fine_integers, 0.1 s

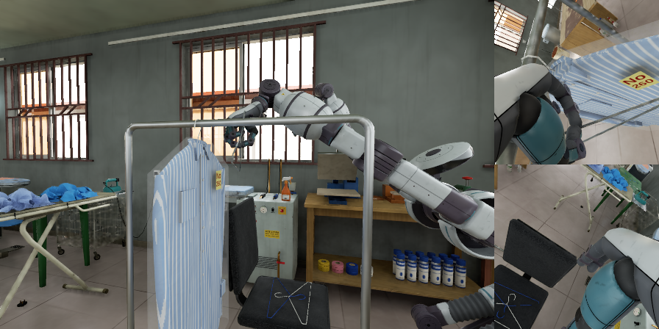R 743 -214 1383, -13 1 -99, 99 0 -13, 119, tips 21 -14 152, 30 130 154, 6 130 155. L 949 448 1274, -17 41 -90, -90 -43 -3, 0, tips 24 -48 133, 30 -64 135, 9 -56 79. Camera 710 1269 1247, 25 -97 -4, -97 -25 1
74266,-21398,138314,-21526,-21534,1304,11900,2126,-1357,15191,2996,12956,15361,573,13024,15452,94929,44761,127438,-23957,14962,5418,0,2434,-4830,13328,3027,-6423,13544,854,-5598,7871

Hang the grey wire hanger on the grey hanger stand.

74471,-21430,138189,-21518,-21525,1320,11900,2125,-1353,15192,2996,12954,15362,572,13023,15453,95382,44624,126029,-23966,14999,5455,0,2967,-6130,12629,2999,-5254,12843,853,-5585,7929
